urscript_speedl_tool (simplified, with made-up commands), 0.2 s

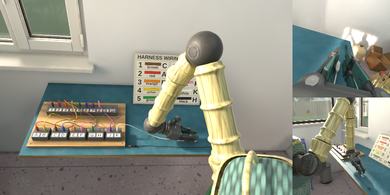R 327 880 654, 95 32 1, 1 0 -100, 18. Base. Camera 931, 7 69 72, 100 -10 0

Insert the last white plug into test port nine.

speedl(in_tool([-0.056, -0.001, 0.023, -0.01, -0.04, -0.03]), a=5)
rq_move(214)
set_base([0.000, 0.000, 0.00])
